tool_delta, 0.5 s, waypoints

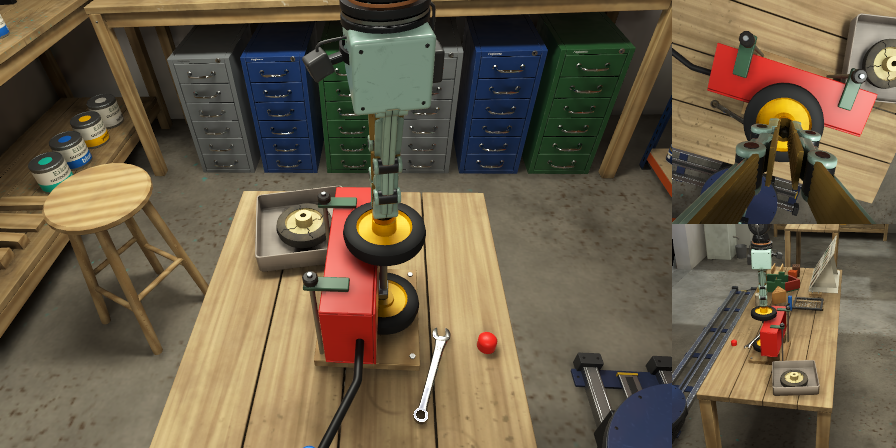R 39 414 487, 0 100 0, -7 0 100, 12. Base. Camera 1453, -4 69 73, 100 7 0

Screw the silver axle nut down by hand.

R500500500500500500515 B500500500
